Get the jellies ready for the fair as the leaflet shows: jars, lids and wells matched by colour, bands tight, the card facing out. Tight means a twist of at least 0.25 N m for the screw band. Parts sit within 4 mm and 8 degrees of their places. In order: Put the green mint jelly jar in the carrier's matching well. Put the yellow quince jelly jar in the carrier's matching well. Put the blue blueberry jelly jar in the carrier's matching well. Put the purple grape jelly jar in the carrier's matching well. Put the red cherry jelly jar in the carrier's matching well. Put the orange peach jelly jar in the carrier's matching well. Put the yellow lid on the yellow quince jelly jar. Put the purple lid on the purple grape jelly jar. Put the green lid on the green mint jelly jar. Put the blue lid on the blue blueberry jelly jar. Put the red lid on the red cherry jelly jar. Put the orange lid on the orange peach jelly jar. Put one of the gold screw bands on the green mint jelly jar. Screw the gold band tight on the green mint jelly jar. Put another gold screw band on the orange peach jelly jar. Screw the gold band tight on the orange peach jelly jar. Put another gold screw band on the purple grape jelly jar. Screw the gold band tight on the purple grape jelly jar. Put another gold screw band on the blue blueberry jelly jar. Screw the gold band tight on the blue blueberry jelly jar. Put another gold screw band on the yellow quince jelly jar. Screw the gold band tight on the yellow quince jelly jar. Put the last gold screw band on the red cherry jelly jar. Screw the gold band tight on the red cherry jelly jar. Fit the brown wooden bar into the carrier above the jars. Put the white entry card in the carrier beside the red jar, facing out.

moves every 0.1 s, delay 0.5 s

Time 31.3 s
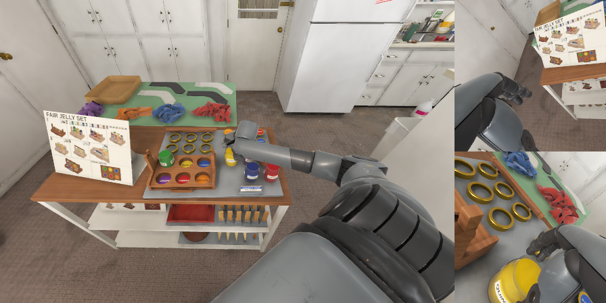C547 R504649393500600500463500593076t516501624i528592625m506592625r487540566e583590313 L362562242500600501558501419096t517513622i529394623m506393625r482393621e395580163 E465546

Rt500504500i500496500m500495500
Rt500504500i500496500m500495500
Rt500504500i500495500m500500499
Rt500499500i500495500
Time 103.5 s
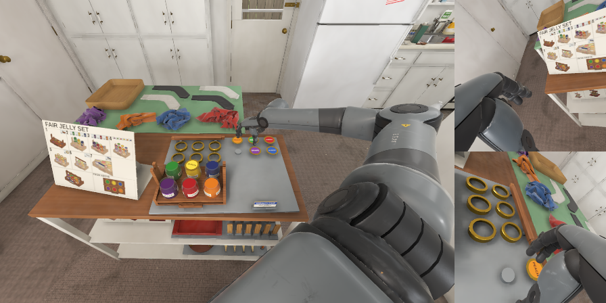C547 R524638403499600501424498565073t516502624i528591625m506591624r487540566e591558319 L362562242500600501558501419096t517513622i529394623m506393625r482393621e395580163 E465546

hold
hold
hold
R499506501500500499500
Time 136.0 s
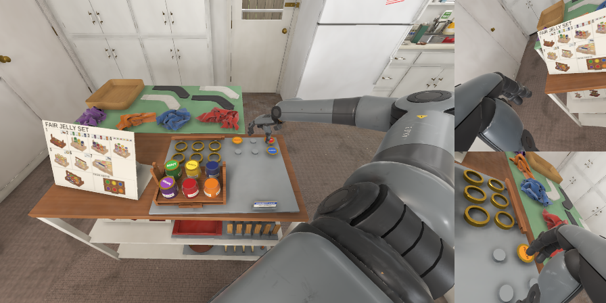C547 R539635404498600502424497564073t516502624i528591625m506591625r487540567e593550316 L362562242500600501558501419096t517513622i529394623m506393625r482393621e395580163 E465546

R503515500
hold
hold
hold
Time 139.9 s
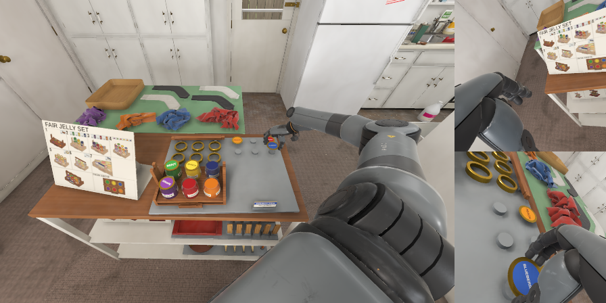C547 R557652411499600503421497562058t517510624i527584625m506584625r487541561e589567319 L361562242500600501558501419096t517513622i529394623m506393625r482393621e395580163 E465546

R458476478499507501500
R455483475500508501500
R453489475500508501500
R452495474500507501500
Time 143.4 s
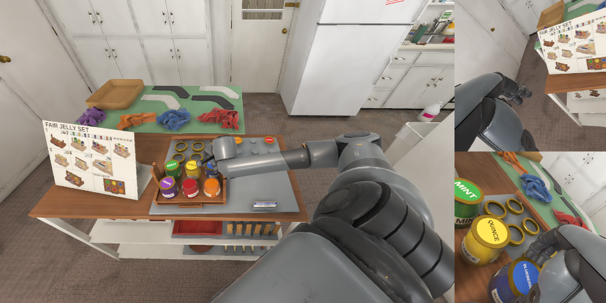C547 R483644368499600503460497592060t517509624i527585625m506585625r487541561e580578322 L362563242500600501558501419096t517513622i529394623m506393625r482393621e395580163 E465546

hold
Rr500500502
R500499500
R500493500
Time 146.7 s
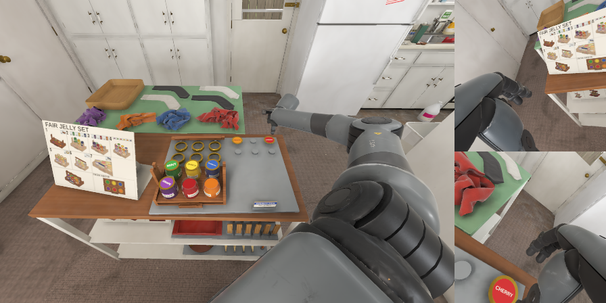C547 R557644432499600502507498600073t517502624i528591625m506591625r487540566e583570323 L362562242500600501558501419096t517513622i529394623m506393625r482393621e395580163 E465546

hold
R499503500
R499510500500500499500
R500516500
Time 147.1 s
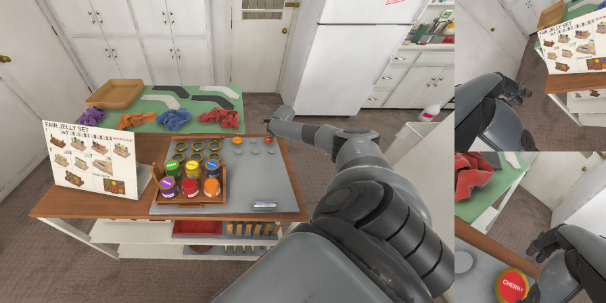C547 R559654432500600503511497599073t517502624i528591625m506591625r487540566e578577324 L362562242500600501558501419096t517513622i529394623m506393625r482393621e395580163 E465546

R500521499499500499500
R500519499
R499514500
R500508500
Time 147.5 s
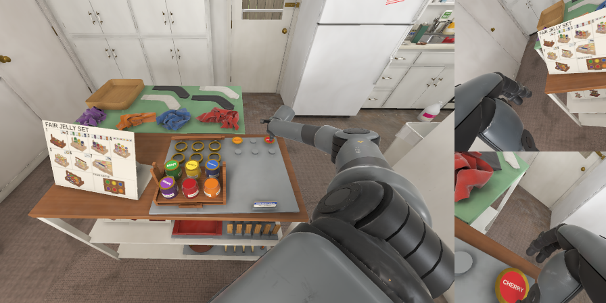C547 R558654433500600503512497599073t517502624i528591625m506591625r487540566e578577324 L362562242500600501558501419096t517513622i529394623m506393625r482393621e395580163 E465546

R500503500
hold
hold
hold
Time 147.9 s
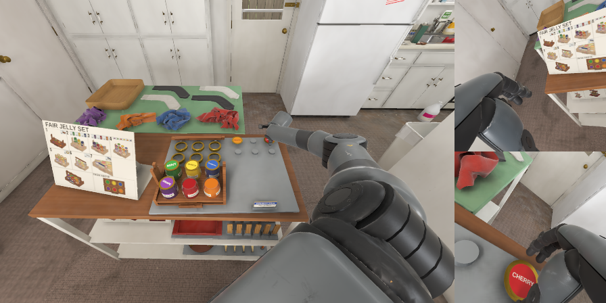C547 R558662432501600502512498599073t517502624i528591625m506591625r487540566e574582324 L362562242500600501558501419096t517513622i529394623m506393625r482393621e395580163 E465546

Rt500505500i500495500m500495500
Rt500510500
Rt500505500i500495500m500495500
Rt500503500i500495500m500495500
Rt500503500i500495500m500495500
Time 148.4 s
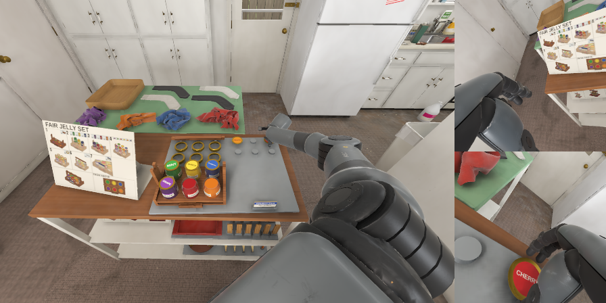C547 R558664432501600502512498599073t517502624i528591625m506591625r487540566e572583325 L362562242500600501558501419096t517513622i529394623m506393625r482393621e395580163 E465546

Ri500499500m500499500
Rt500504500r500500497
Rt500505500i500499500m500499500
Ri500497500r500500497
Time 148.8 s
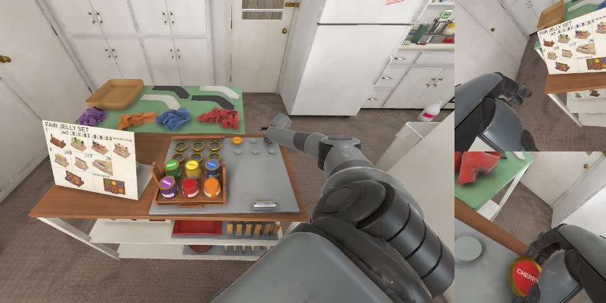C547 R558664432501600502512498599061t517509624i527586625m506586625r487540566e572583325 L362562242500600501558501419096t517513622i529394623m506393625r482393621e395580163 E465546

Rm500497500r500500497
Rm500497499
Rr500501498
hold
hold
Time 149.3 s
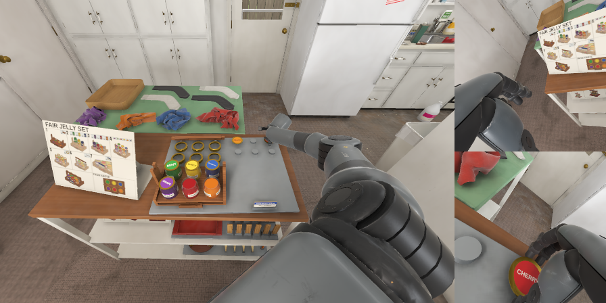C547 R558664432501600502512498599058t517510624i527584625m506585625r487540564e572583325 L362562242500600501558501419096t517513622i529394623m506393625r482393621e395580163 E465546

R500489499e509490500
R499476499
R496462497500497500500
R492453493500494501500
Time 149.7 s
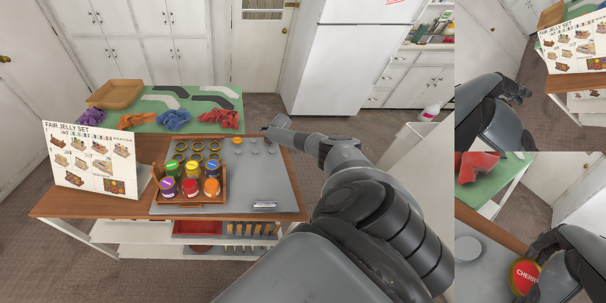C547 R558664432501600502512498599058t517510624i527584625m506584624r487541561e572583325 L362562242500600501558501419096t517513622i529394623m506393625r482393621e395580163 E465546

R487450487500493501500
R480453482500492500500
R473459477499491500500
R468466472499491501500e515467492
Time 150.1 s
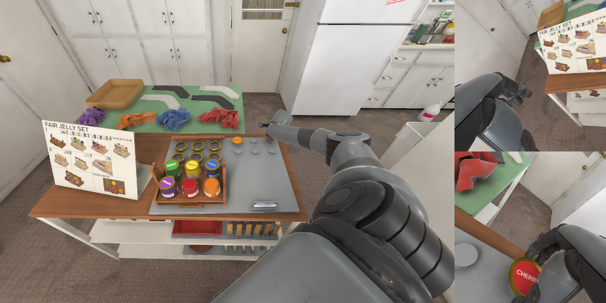C547 R558657432501600502511498599058t517510624i527584625m506584624r487541561e576579324 L362562242500600501558501419096t517513622i529394623m506393625r482393621e395580163 E465546

R464474468499491501500
R462481466499492500500
R460488465499492500500
R459493464499491501500
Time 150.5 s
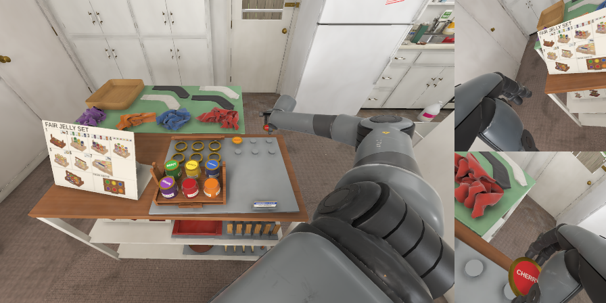C547 R551637426501600504500496600058t517510624i527584625m506584624r487541561e587566321 L361562242500600501558501419096t517513622i529394623m506393625r482393621e395580163 E465546

R459497463499491501500
R458498464500491500500
R459500464499492500500
R459500464499492501500
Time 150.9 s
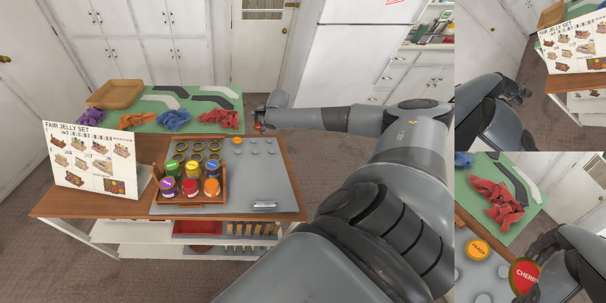C547 R535627412501600503487497599058t517510624i527584625m506584624r487541561e592554318 L362563242500600501558501419096t517513622i529394623m506393625r482393621e395580163 E465546

R459500464500491501500e495507506
R459500464500491500500e492511508
R459499463500491500500
R459500463499492501500
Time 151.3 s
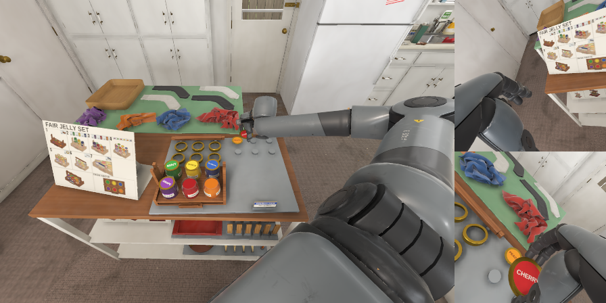C547 R517625395500600503474497597058t517510624i527584625m506584624r487541561e593552316 L362562242500600501558501419096t517513622i529394623m506393625r482393621e395580163 E465546

R459500464499492501500
R459501464499491500500
R458501463500491500500
R459502464500491500500
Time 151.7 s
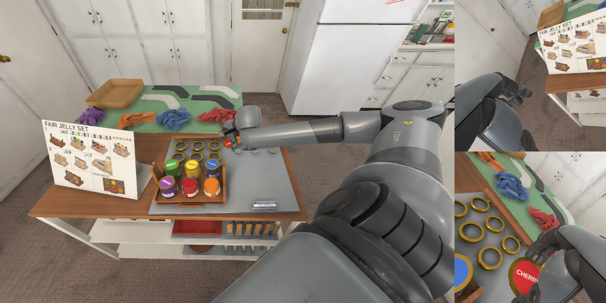C547 R500624379500600503462497592058t517510624i527584625m506584624r487541561e591555319 L362561242500600501558501419096t517513622i529394623m506393625r482393621e394579163 E465546

R460503464500492500500e473524509
R461504465500492501500e471521508
R469506472500493501500
R480508482500495500500
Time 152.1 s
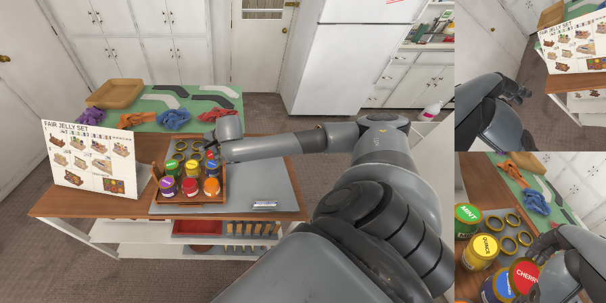C547 R482624363499600502450498587058t517510624i527584625m506584624r487541561e585565322 L362561242500600501558501419096t517513622i529394623m506393625r482393621e394579163 E465546

R490506491
hold
hold
hold
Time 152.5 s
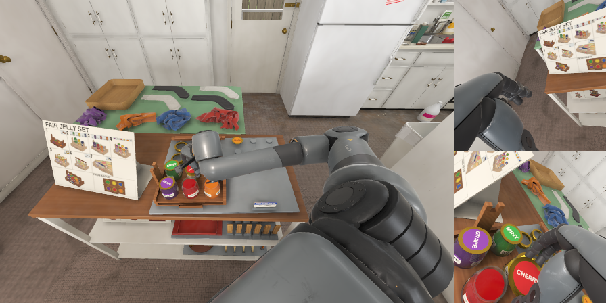C547 R465627348498600502440497580058t517510624i527584625m506584624r487541561e574577326 L362562242500600501558501419096t517513622i529394623m506393625r482393621e395580163 E465546

hold
hold
R500510499
R500520499
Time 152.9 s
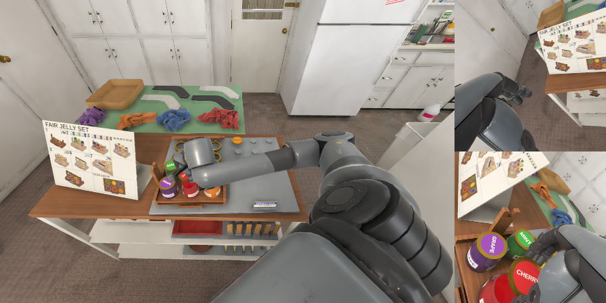C547 R461629344498600502438497578058t517510624i527584625m506584624r487541561e569582327 L362562242500600501558501419096t517513622i529394623m506393625r482393621e395580163 E465546

R500527499
R500529499
R500523499
R500514500
R500506500
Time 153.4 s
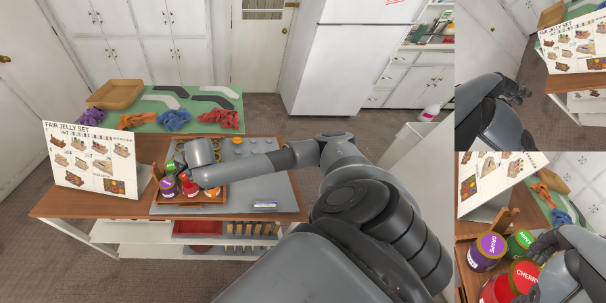C547 R461631344498600502438497578058t517510624i527584625m506584624r487541561e569582327 L362562242500600501558501419096t517513622i529394623m506393625r482393621e395580163 E465546

hold
hold
Rt501502500i500499500m500499500
Rt499500500i500499500m500499500
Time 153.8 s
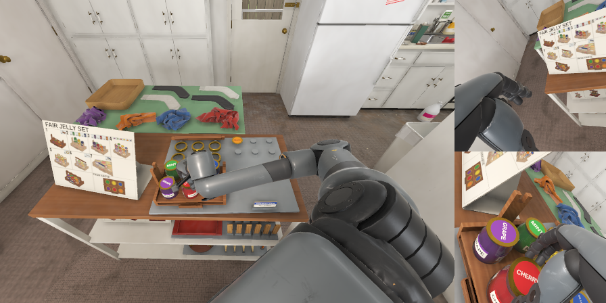C547 R461642344498600502438497578058t517510624i527584625m506584624r487541561e568587324 L362562242500600501558501419096t517513622i529394623m506393625r482393621e395580163 E465546

Rt500499500i500501500m500501500
Rt500498500i500502500m500502500
Rt500498500i500503500m500503500
Rt500497500i500503500m500503500
Rt500495500i501506500m500505500r500499502
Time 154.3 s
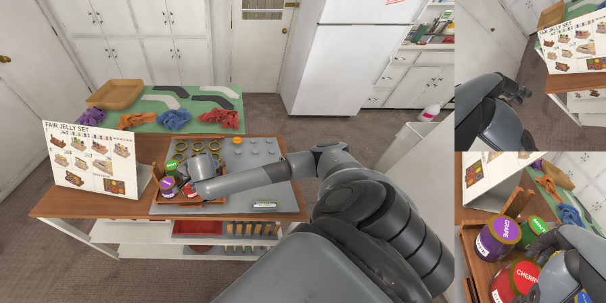C547 R461644344498600502438497578058t517510624i527584625m506584624r487541561e568588324 L362562242500600501558501419096t517513622i529394623m506393625r482393621e395580163 E465546

Rt500495500r500499504
Rm500503500r500499505
hold
Rr500500502
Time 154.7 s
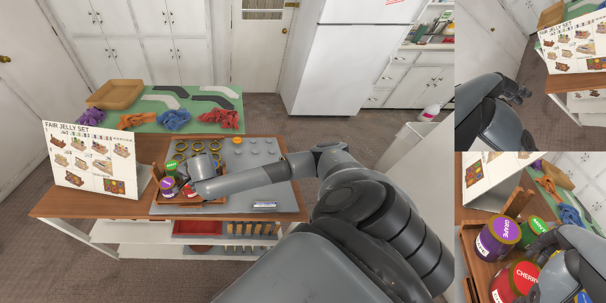C547 R461644344498600502438497578063t516507624i527586625m506587624r487541561e568588324 L362562242500600501558501419096t517513622i529394623m506393625r482393621e395580163 E465546

R500499500
R500493500
R500483500
R505477508499501500500e505484507
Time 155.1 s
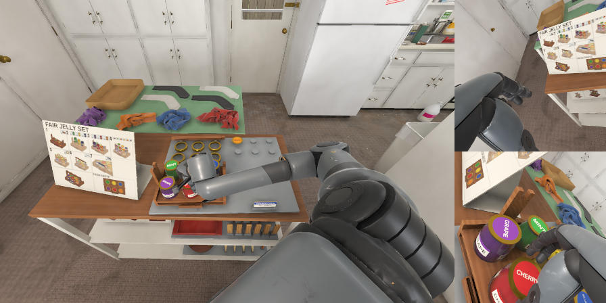C547 R461644344498600502438497578073t516502624i528591625m506591624r487540565e568588324 L362562242500600501558501419096t517513622i529394623m506393625r482393621e395580163 E465546

R514478523499504500500
R522484536500506500500
R526493544500507500500
R528499547500507500500
R529500547500507500500
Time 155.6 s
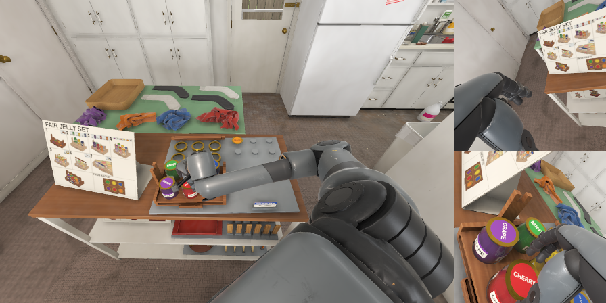C547 R461640344498600502438497578073t516502624i528592625m506591624r487540566e569587324 L362562242500600501558501419096t517513622i529394623m506393625r482393621e395580163 E465546

R529500546500508500500e509486499
R528500546501508500500e506487500
R528500547501508500500e505490500
R528501546500507500500e502493501
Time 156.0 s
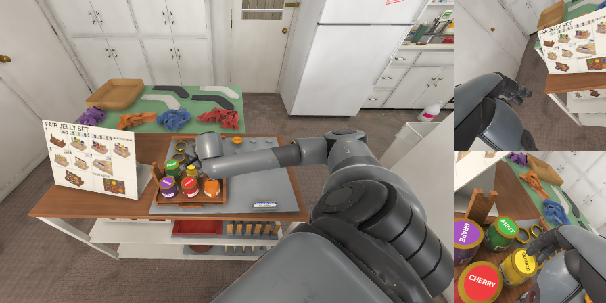C547 R469633358498600502444498583073t516502624i528592625m506591624r487540566e575578326 L362562242500600501558501419096t517513622i529394623m506393625r482393621e395580163 E465546

R528501546500507500500e499495502
R529501547501508500500
R529504547501508499500
R528506546501507499500
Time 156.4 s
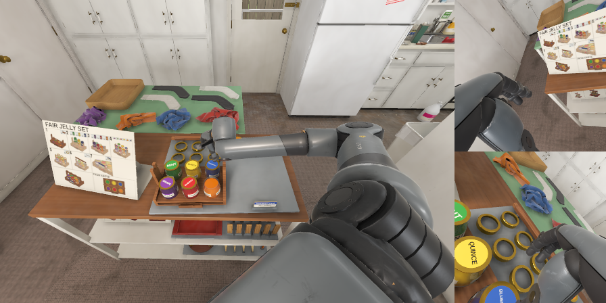C547 R482633379499600502454498589073t516502624i528592625m506591624r487540566e579573325 L362562242500600501558501419096t517513622i529394623m506393625r482393621e395580163 E465546

R527510545501507500500
R526515544501508500500
R524523540501508500500
R521532534501507500500
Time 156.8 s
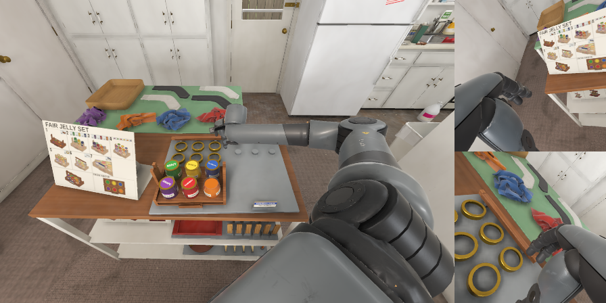C547 R494634399499600502464498593073t516502624i528592625m506591624r487540566e579570326 L362562242500600501558501419096t517513622i529394623m506393625r482393621e395580163 E465546

R515535524501506500500
R507531512501505499500
R503521503501503499500
R500510500
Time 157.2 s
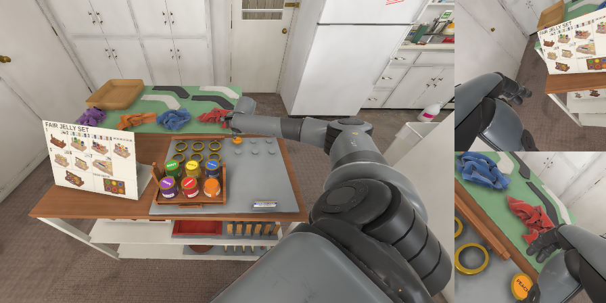C547 R506638420499600502475498597073t516502624i528592625m506591624r487540566e573574328 L362562242500600501558501419096t517513622i529394623m506393625r482393621e395580163 E465546

hold
hold
hold
R500507500
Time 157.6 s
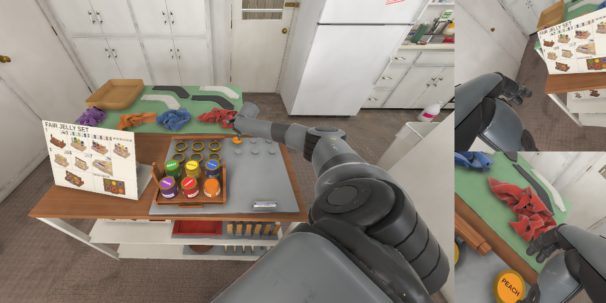C547 R513651431499600502484497599073t516502624i528592625m506591624r487540566e562581330 L362562242500600501558501419096t517513622i529394623m506393625r482393621e395580163 E465546

R500514500
R499519500
R499519501500501500500
R500516500e491505500
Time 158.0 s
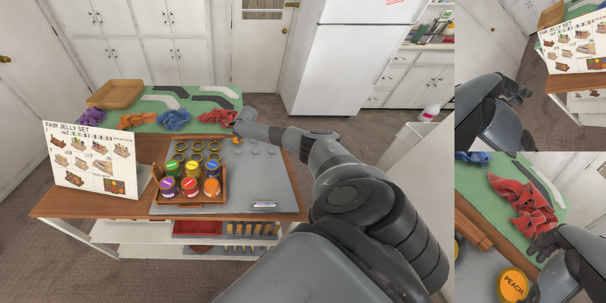C547 R512654431499600503485497599073t516502624i528592625m506591624r487540566e561583330 L362562242500600501558501419096t517513622i529394623m506393625r482393621e395580163 E465546

R500511500
R500505500
R500502499
hold
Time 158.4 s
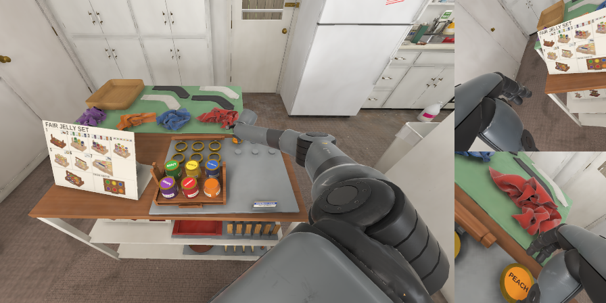C547 R512659431500600503485497599073t516502624i528592625m506591624r487540566e558585329 L362562242500600501558501419096t517513622i529394623m506393625r482393621e395580163 E465546

hold
Rt500501500i500497500m500497500
Rt500507500i499492500m500495500
Rt500510500i500495500m500495500
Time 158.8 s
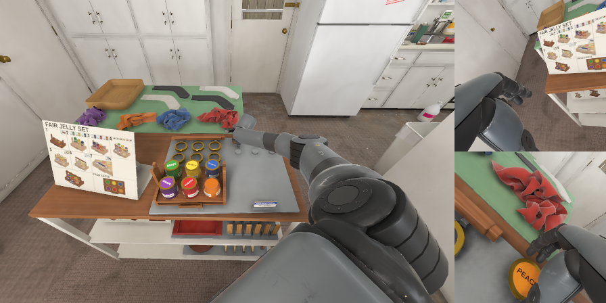C547 R512664431499600503486497599073t516502624i528592625m506591624r487540566e555587329 L362562242500600501558501419096t517513622i529394623m506393625r482393621e395580163 E465546

Rt500504500i500495500m500495500
Rt500503500i500496500m500495500
Rt500499500i500499500m500499500
Rt501504500i500499500r500500499
Rr500500497
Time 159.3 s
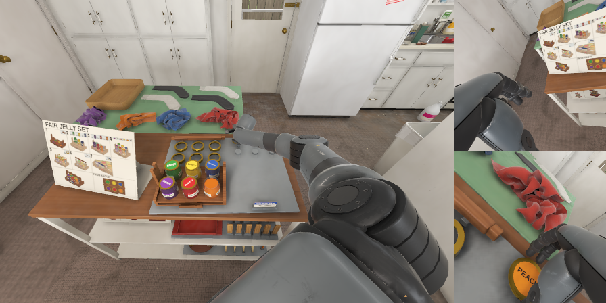C547 R512664431500600503486497599068t516504624i527588625m506589624r487540566e555587329 L362562242500600501558501419096t517513622i529394623m506393625r482393621e395580163 E465546

Rt501505500m500498500
Rt500504500i500498500r500500497
Ri500497500m500497500
Rr500501498
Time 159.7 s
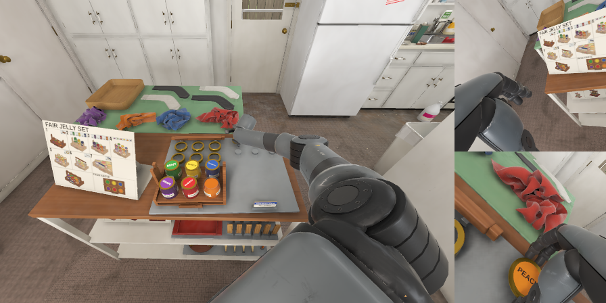C547 R512664431500600503486497599059t516508624i527584625m506584624r487540566e555587329 L362562242500600501558501419096t517513622i529394623m506393625r482393621e395580163 E465546

hold
Rr500501498
hold
R500498500
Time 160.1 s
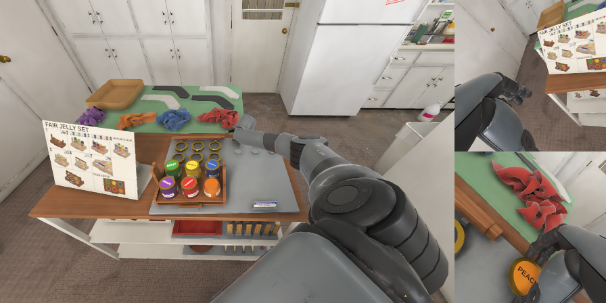C547 R512664431500600503486497599058t517510624i527584625m506584625r487540562e555587329 L362562242500600501558501419096t517513622i529394623m506393625r482393621e395580163 E465546

R500490500
R500478499
R498464496500497500500
R497454493500495500500
R495451487500494500500
R492452481500493500500e529471498
R488456473499492500500
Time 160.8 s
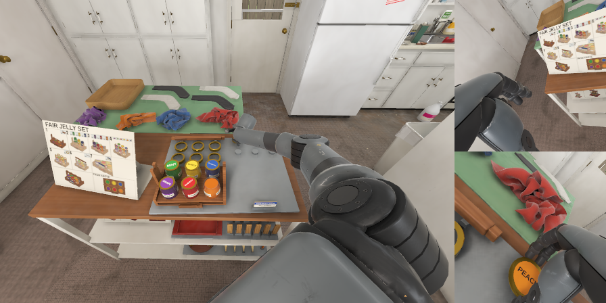C547 R512662431500600503486497599058t517510624i527584625m506584625r487541560e556586329 L362562242500600501558501419096t517513622i529394623m506393625r482393621e395580163 E465546

R486462467499492500500
R483469461499492500500
R481476457499492501500
R480484454499492500500
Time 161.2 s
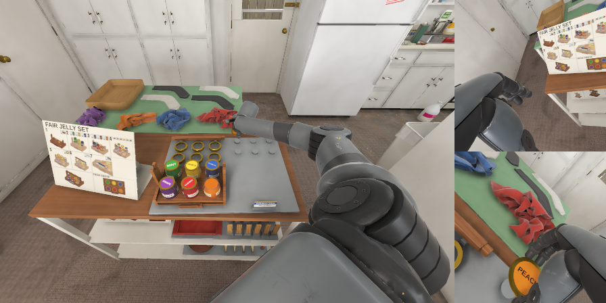C547 R511644428500600504480496598058t517510624i527584625m506584625r487541560e567578329 L362562242500600501558501419096t517513622i529394623m506393625r482393621e395580163 E465546

R479488452499492500500
R479494451499492500500
R479498451499492500500e508491495
R478500450499492501500
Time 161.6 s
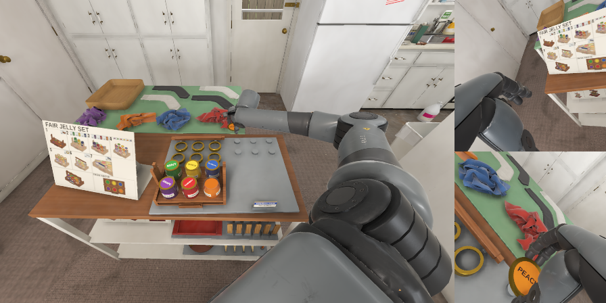C547 R505628414499600504469496595058t517510624i527584625m506584625r487541560e579567327 L362563242500600501558501419096t517513622i529394623m506393625r482393621e395580163 E465546

R478501450499493501500
R479503451499493500500
R479505452499492500500
R479508453499492500500
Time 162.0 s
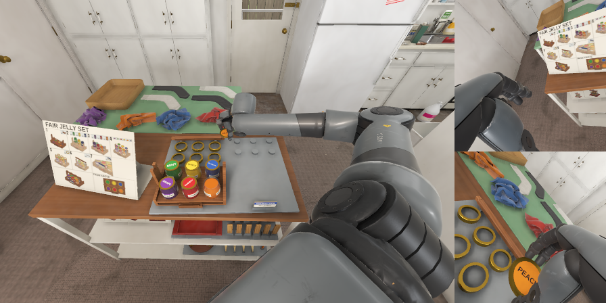C547 R497622393499600504458496591058t517510624i527584625m506584625r487541560e585562323 L362563242500600501558501419096t517513622i529394623m506393625r482393621e395580163 E465546

R481510456500493500500
R486513467500494500500
R492514480499496500500
R496509490
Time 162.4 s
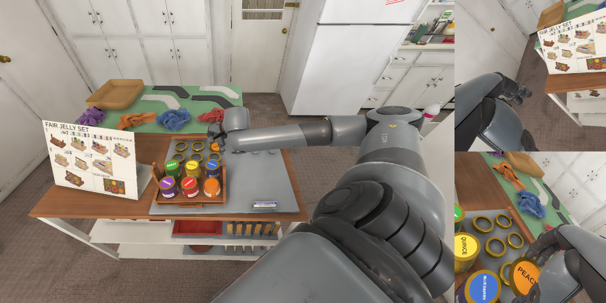C547 R488623371498600504448496585058t517510624i527584625m506584625r487541560e587561322 L362562242500600501558501419096t517513622i529394623m506393625r482393621e395580163 E465546

R499504497
hold
Rt499504500
B499500500
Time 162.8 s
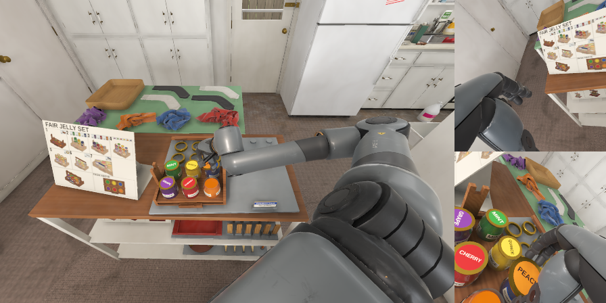C547 R480627353498600504439496579058t517510624i527584625m506584625r487541560e586568322 L362562242500600501558501419096t517513622i529394623m506393625r482393621e395580163 E465546

B492500500
B482500500
B477500500
B484500500
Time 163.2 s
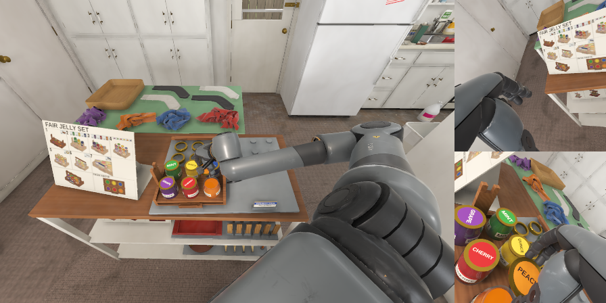C547 R479630351498600503438497578058t517510624i527584625m506584625r487541560e585570321 L362562242500600501558501419096t517513622i529394623m506393625r482393621e395580163 E465546

hold
hold
hold
hold
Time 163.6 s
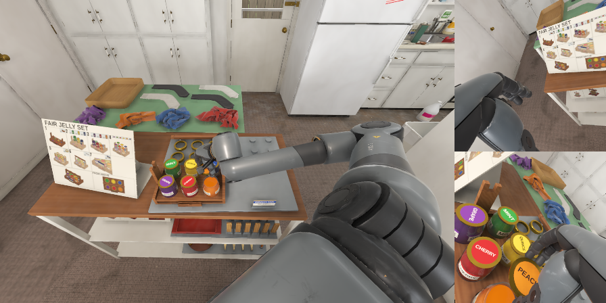C547 R479630350498600502438497578058t516510624i527584625m506584625r487541560e586570320 L362563241500600500558500418096t517513622i529394623m506393625r482393621e396580161 E465546

hold
Rt501505500
hold
hold
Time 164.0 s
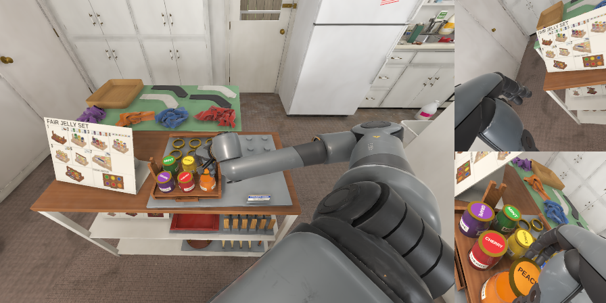C547 R479629351498600503438496578058t516510624i527584625m506584625r487541560e585570322 L361562242499600501558501419096t517513622i529394623m506393625r482393621e394580164 E465546

hold
R500502500
R500509499
R499518499
